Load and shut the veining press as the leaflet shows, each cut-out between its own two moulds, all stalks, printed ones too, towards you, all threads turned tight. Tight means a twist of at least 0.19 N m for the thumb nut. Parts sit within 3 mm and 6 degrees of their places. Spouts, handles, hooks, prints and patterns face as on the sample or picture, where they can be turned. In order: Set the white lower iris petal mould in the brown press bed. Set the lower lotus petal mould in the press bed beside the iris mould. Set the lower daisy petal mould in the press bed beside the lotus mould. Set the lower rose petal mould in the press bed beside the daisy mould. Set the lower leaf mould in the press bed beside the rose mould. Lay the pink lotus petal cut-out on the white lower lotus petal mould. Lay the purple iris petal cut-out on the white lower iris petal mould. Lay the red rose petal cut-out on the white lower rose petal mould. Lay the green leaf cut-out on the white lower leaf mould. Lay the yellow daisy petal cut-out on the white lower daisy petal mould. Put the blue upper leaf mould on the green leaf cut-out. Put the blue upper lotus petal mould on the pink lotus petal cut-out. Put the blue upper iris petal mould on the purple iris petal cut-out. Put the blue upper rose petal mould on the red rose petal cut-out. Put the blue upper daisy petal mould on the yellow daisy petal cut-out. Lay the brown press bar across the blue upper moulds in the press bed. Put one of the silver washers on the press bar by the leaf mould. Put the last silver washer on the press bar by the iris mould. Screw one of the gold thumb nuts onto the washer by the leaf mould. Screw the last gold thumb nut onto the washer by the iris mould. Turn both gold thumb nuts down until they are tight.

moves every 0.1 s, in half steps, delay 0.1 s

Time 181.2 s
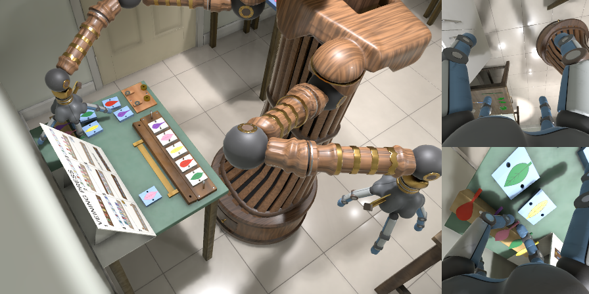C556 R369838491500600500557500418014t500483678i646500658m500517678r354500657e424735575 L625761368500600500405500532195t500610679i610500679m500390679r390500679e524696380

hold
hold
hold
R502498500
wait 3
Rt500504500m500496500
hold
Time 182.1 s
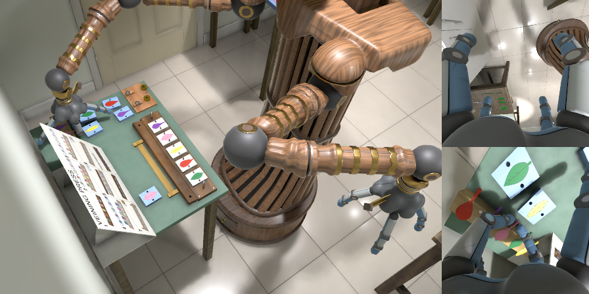C556 R369838491500600500557500418013t500484679i646500658m500517679r354500657e424735575 L625761368500600500405500532195t500610679i610500679m500390679r390500679e524696380

Rt500504500m500495500
Rt500504500m500495500
Rt500504500m500495500
Rt500504500m500495500
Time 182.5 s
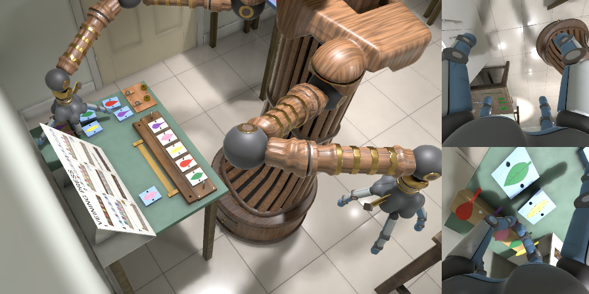C556 R369838491500600500557500418003t500489679i646500658m500512680r354500657e424735575 L625761368500600500405500532195t500610679i610500679m500390679r390500679e524696380

Rt500501499i498500501m500497498r502500502
Ri496500503r504500503
R500492502i496500504r505500504e500494490 Le493504506
R500480502i497500503m500499499r504500503
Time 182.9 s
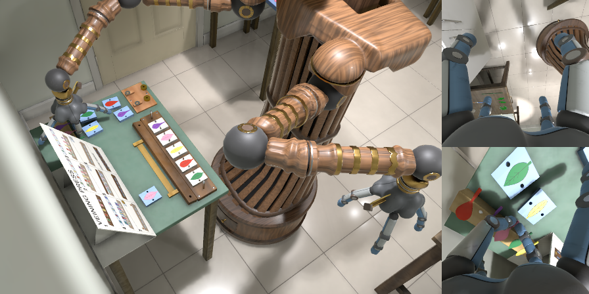C556 R369838491500600500557500418003t500488679i643500660m500511679r358500661e424734574 L625761368500600500405500532195t500610679i610500679m500390679r390500679e524696381

R502472500
R502474501
R502482501i499500501r501500501
R502490501
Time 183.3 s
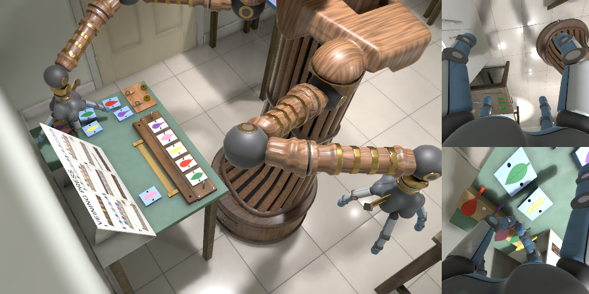C556 R369833491500600500557500418003t500489679i640500662m500511679r360500662e424732575 L625761368500600500405500532195t500610679i610500679m500390679r390500679e524696381

hold
R500498502i501500499r501500501
hold
R509492502
R522484505i499500501
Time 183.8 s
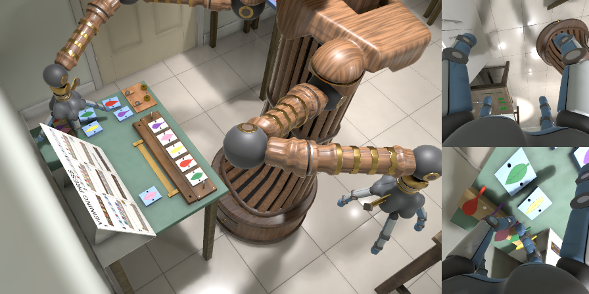C556 R370832491500600500557500418003t500489679i641500662m500511679r361500663e424731576 L625761368500600500405500532195t500610679i610500679m500390679r390500679e524696381

R545478508e503478520
R575478514e506468536
R602480515i501500499e508468545
R617484518e507474541
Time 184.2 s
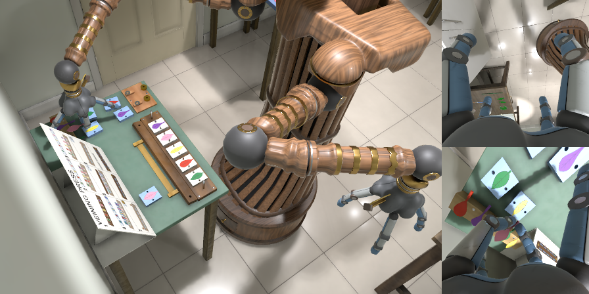C556 R385828493499600500557500418003t500489679i640500663m500511679r361500663e426724584 L625761368500600500405500532195t500610679i610500679m500390679r390500679e524697381

R622488515e509476537
R626496514i499500500e509480529
R625496510e507484521
R625496508e505486511
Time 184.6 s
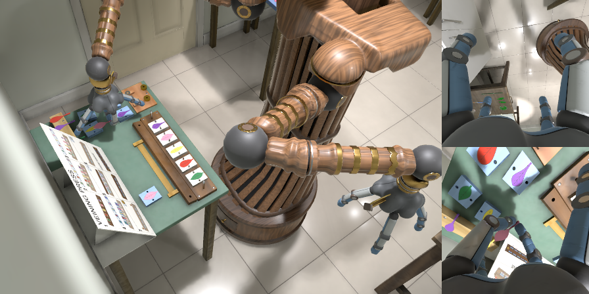C556 R411826496499600499557500418003t500489679i639500663m500511679r361500663e428718592 L625761368500600500405500532195t500610679i610500679m500390679r390500679e524697381

R627498506e502488500
R628500503e500492490
R627502499e497498478
R626504496e493504471
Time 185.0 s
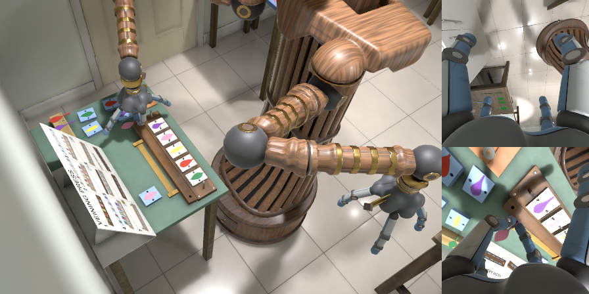C556 R439826496499600500557500418003t500489679i639500662m500511679r361500663e429714591 L625761368500600500405500532195t500610679i610500679m500390679r390500679e524697381

R623506490501498498500e489512460
R618510487e487518443
R603516484e487524442
R581522485e489530445
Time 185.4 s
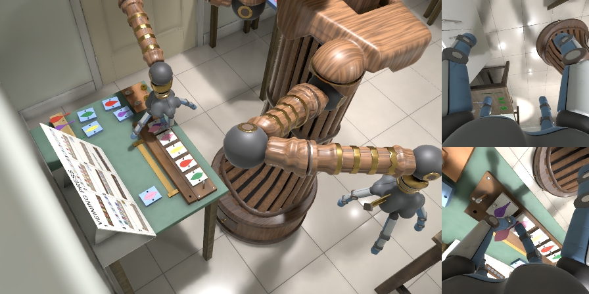C556 R464829493499600500557501418003t500489679i639500662m500511679r361500663e426717581 L625761368500600500405500532195t500610679i610500679m500390679r390500679e524696381

R554524492e493530461
R526522498e496522481
R508514500
hold
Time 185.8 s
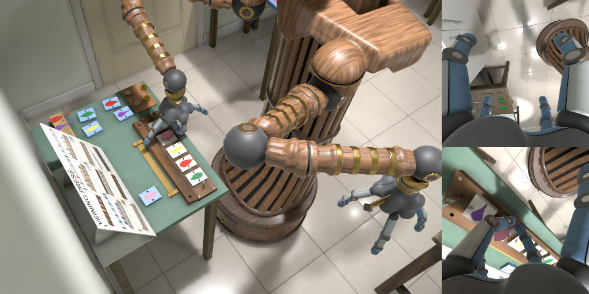C556 R471833491500600500557501418003t500489679i639500662m500511679r361500663e425722575 L625761367500600500405500532195t500610679i610500679m500390679r390500679e524697381

R500500502
hold
hold
R500504502
R500510502
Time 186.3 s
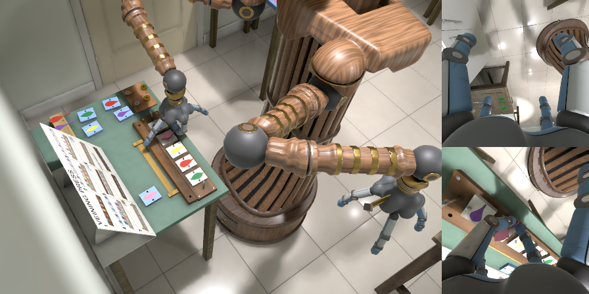C556 R471833491500600500557500418003t500489679i639500662m500511679r361500663e425722575 L625761368500600500405500532195t500610679i610500679m500390679r390500679e524697381

R500512502
R501512504
R501510504
R500508502
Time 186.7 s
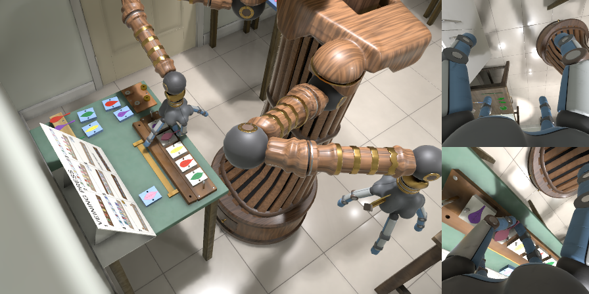C556 R471836492500600500558500418003t500489679i639500662m500511679r361500663e425724575 L625761368500600500405500532195t500610679i610500679m500390679r390500679e524697381

hold
hold
hold
Rm500499499
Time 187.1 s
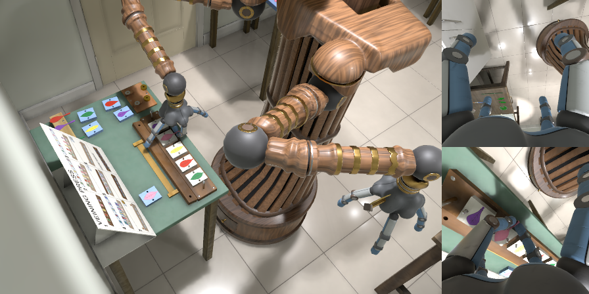C556 R471837491500600500557500418003t500489679i639500662m500511679r361500663e425725575 L625761368500600500405500532195t500610679i610500679m500390679r390500679e524697381

Rt500501500m500499500
Rt500499500m500501500
Rt500498500m500502500
Rt500497500m500503500
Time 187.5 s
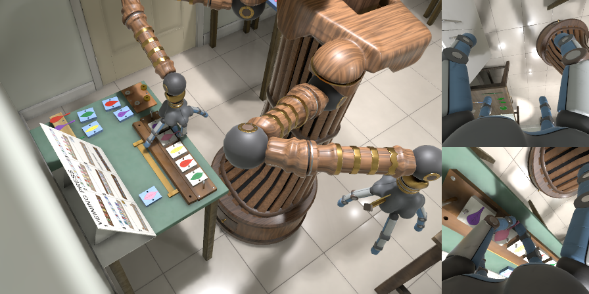C556 R471837491500600500557500418005t500488679i639500662m500512679r361500663e425725575 L625761368500600500405500532195t500610679i610500679m500390679r390500679e524697381

Rt500497500m500504500
Rt500496500i503500498m500504500r497500497
Ri505500496r495500496
Ri505500496r495500496
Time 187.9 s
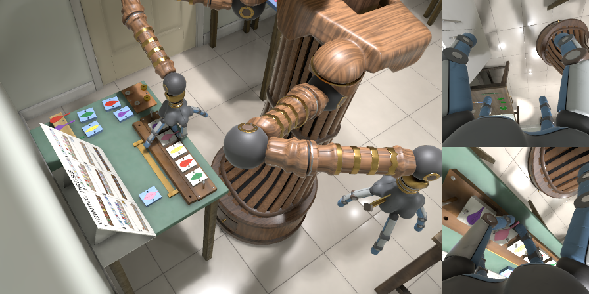C556 R471837491500600500557500418013t500484679i641500661m500516679r360500662e425725575 L625761368500600500405500532195t500610679i610500679m500390679r390500679e524697381

Rr496500497
R500488502
R499470502i501500499r499500499
R477458505
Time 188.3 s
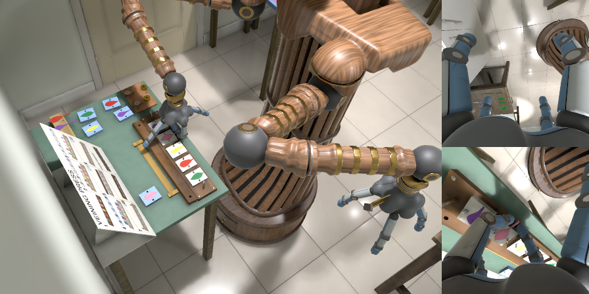C556 R470835491500600500558500418015t500483679i645500658m500517679r354500658e425723575 L625761368500600500405500532195t500610679i610500679m500390679r390500679e524697381

R437458510e509460541
R400468513e511466557
R380484515e511482557
R372494515e509494547
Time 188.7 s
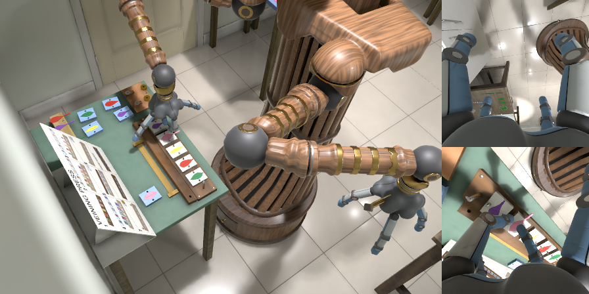C556 R455828493500600500558500418015t500483679i646500658m500517679r354500658e427716586 L626761368500600500405500532195t500610679i610500679m500390679r390500679e524697381

R370498516e507502537
R372498515e504508528
R375500517e502512518
R375500517499502502500e500516510
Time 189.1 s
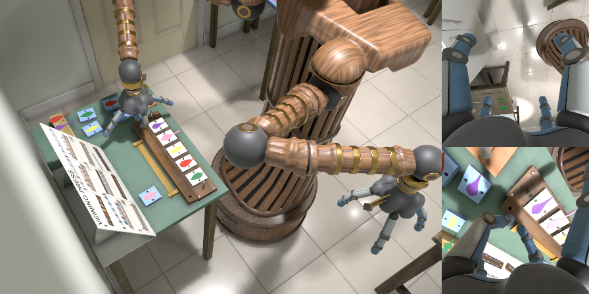C556 R426827496501600500558500418015t500483679i646500658m500517679r354500658e429717593 L625761368500600500405500532195t500610679i610500679m500390679r390500679e524696381

R373500517e498518500
R372498515e496518491
R374498515e494520483
R374500515e489530472
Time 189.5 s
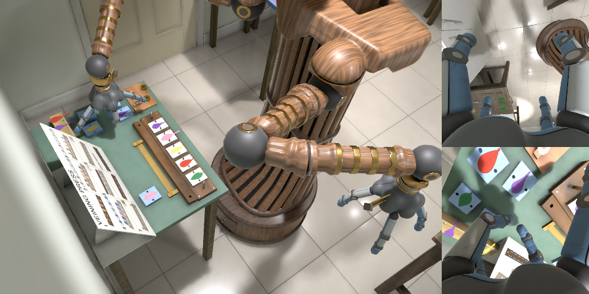C556 R398827500501600500557499418015t500483679i646500658m500517679r354500658e428721593 L625761368500600500405500532195t500610679i610500679m500390679r390500679e524697381

R374500515e488532464
R384502512e489532460
R400506511e490530457
R424508507
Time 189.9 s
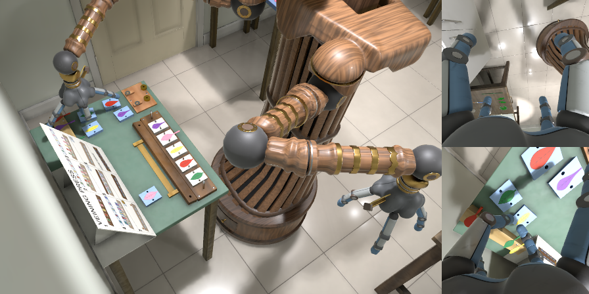C556 R371828503501600500557499418015t500483679i646500658m500517679r354500658e426727586 L625761368500600500405500532195t500610679i610500679m500390679r390500679e524697381

R452512505
R478510501
R494504501
hold
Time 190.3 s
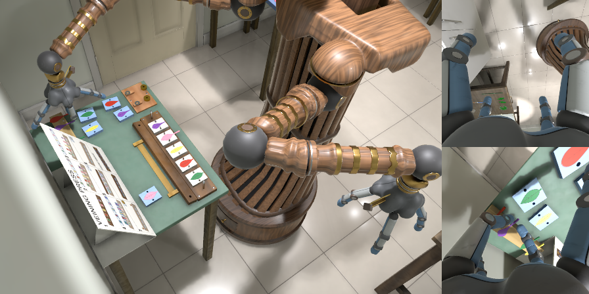C556 R362830504501600500557499418015t500483679i646500658m500517679r354500658e425730582 L625761368500600500405500532195t500610679i610500679m500390679r390500679e524697381

hold
hold
hold
R501500498
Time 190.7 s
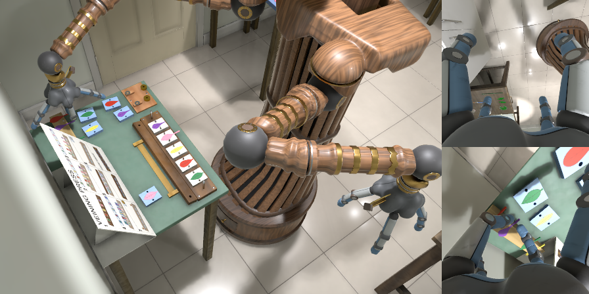C556 R362830504500600500557500418015t500483679i646500658m500517679r354500658e425730583 L625761368500600500405500532195t500610679i610500679m500390679r390500679e524697381

hold
hold
hold
R505508495
R506518488
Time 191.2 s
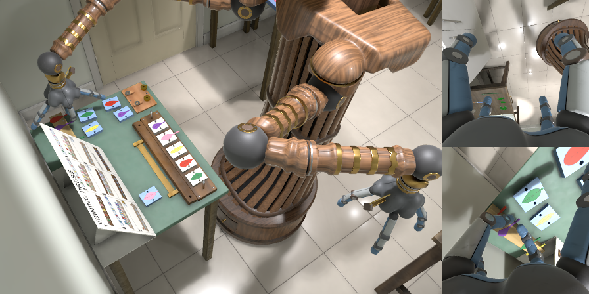C556 R362831503500600500557500418015t500483679i646500658m500517679r354500658e425731582 L625761368500600500405500532195t500610679i610500679m500390679r390500679e524697381

R503524487
R502524489
R503522495
R502516501e496510482
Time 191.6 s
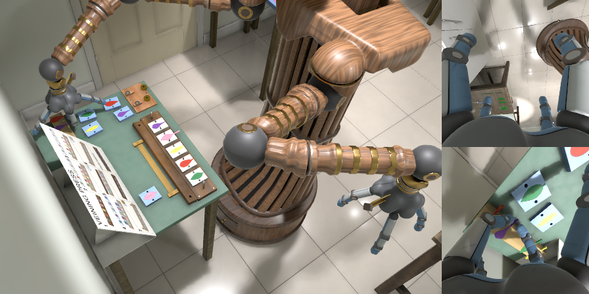C556 R362837501500600500557500418015t500483679i646500658m500517679r354500658e425735579 L625761368500600500405500532195t500610679i610500679m500390679r390500679e524697381

R503506503500500500500
hold
hold
hold
Rt500503500m500497500
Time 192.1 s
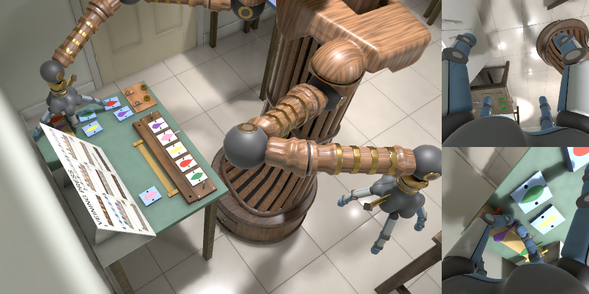C556 R363838501500600500557500418015t500483679i646500658m500517679r354500658e425734579 L625761368500600500405500532195t500610679i610500679m500390679r390500679e524697381

Rt500505500m500495500
Rt500505500m500494500
Rt500505500m500494500
Rt500505500m500494500
